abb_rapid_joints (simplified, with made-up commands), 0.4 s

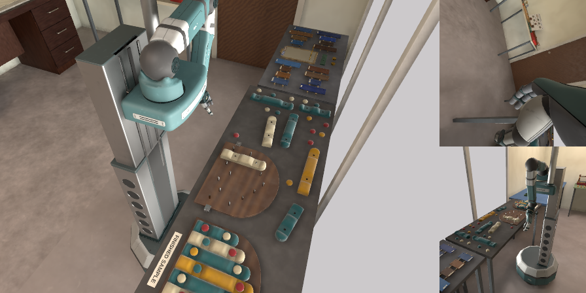R joints -89 73 130 -68 -37, 74 371 78, 36 22 -91, -46 89 3, 57, tips 15 11 124, 21 83 125, 4 82 125. Torso joints 864. Base. Camera 479 -641 997, -22 63 -74, 94 35 2
MoveAbsJ [-89.2,73.3,129.9,-68.5,-36.6], v10, fine, tool0;
g_MoveTo 56.7;
Set_thumb [15.0,10.9,124.4];
Set_index [21.3,82.7,125.5];
Set_middle [4.2,82.4,125.2];
Set_torso [864.2];
Set_base [0.0,0.0,0.0];

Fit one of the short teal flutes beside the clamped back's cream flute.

MoveAbsJ [-89.4,73.2,129.8,-68.4,-36.4], v60, fine, tool0;
g_MoveTo 57.1;
Set_thumb [15.5,10.5,124.5];
Set_index [21.3,82.9,125.5];
Set_middle [4.2,82.6,125.2];
Set_base [82.1,7.1,10.2];
